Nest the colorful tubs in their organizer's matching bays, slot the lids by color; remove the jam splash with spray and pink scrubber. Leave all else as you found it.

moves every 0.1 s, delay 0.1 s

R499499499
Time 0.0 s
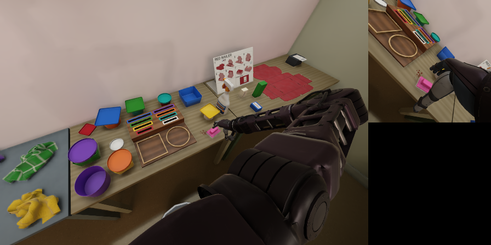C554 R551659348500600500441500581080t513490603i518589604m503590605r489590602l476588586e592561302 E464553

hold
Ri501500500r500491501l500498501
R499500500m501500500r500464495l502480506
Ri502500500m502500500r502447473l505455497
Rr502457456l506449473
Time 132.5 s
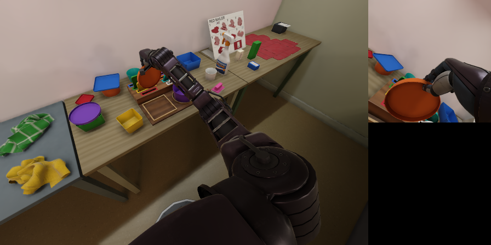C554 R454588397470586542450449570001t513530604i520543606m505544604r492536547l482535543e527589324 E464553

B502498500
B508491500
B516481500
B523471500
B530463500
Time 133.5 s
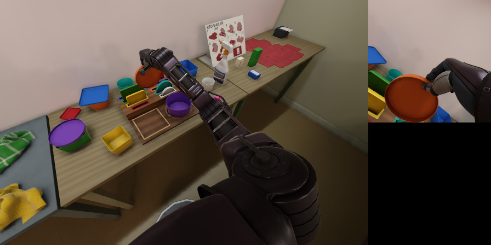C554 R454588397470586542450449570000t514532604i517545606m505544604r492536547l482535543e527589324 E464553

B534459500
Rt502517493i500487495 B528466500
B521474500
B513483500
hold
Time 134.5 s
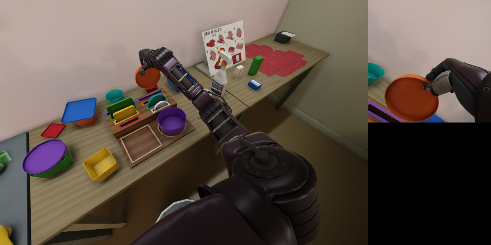C554 R454588397470586542450449570000t514532604i519545606m505545605r492536547l482535543e527589324 E464553

hold
hold
Rt500517493i499488495
hold
hold
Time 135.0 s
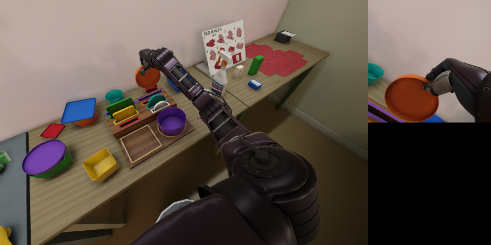C554 R454588397469585542450448570000t513532604i519545606m505545605r492536547l482535543e527589324 E464553

R500510499t501516493i496490496m499492496
R501520499
R501524499
R501520500
R500511499
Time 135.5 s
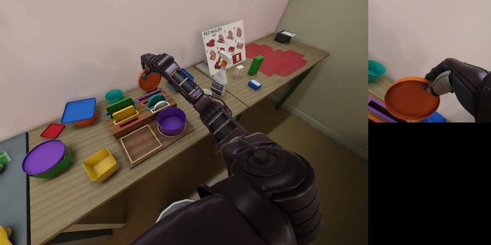C554 R454594397470586542450448570000t512532603i519544606m505546605r492536547l482535543e528592322 E464553

hold
hold
hold
hold
R501504496503501502500
R502509493506502504500
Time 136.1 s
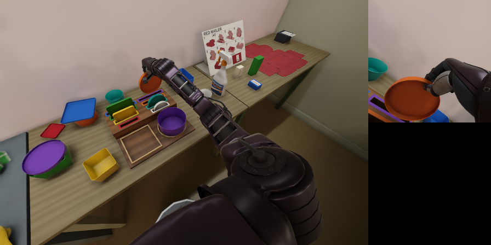C554 R455597397469585542451448570000t512532603i519544606m505545605r492536547l482535543e528593321 E464553

R503513490508502506500
R504513489508503506500
R504514489508503507500t503516494
R503514490509503507500
R503514490509503507500
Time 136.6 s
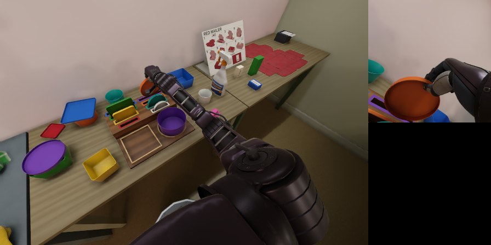C554 R456604393463576554460435564000t512532603i519544606m505545605r492536547l482535543e530603314 E464553

R503514490508502506500
R503512491507502505500
R504510492505502503500
R504508492
R504506492
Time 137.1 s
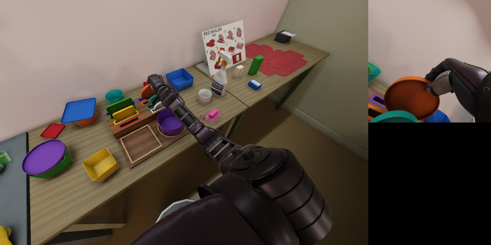C554 R458610390460566563467425558000t512532604i519544606m505545605r492536547l482535543e529613303 E464553

R504506493
R504505493
R502505495
R500504497499500499500
R498503500498500499500
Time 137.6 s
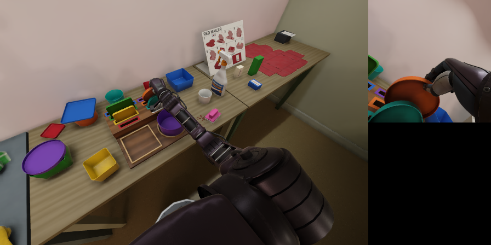C554 R460613387460566563468425558000t512532604i519544606m505545605r492536547l482535543e531616299 E464553

R498502502498500498500
R498501502
hold
hold
hold
R498499501497500499500
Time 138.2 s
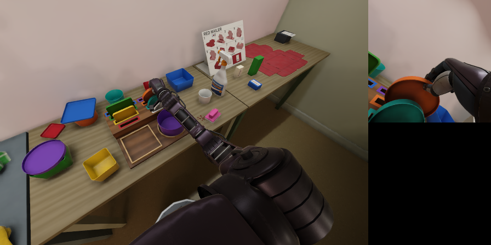C554 R459614388461568562466427559000t512531604i519544606m505545605r492536547l482535543e530615301 E464553

R496499504495500497500
R494500508493500495500
R492500509492500494500t502516494m499491496
R491501510491500494500
R492502509492500494500
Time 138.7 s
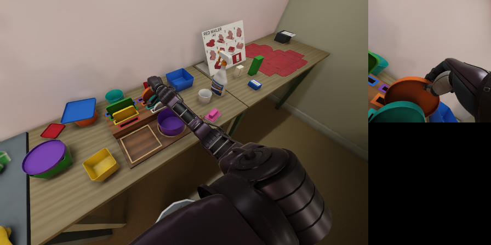C554 R457614391466576555462435566000t512531604i519544606m504545605r492536547l482535543e529611306 E464553

R493504509492500494500
R493505508492500494500
R494507507493500495500
R494510506494500496500
R496513503
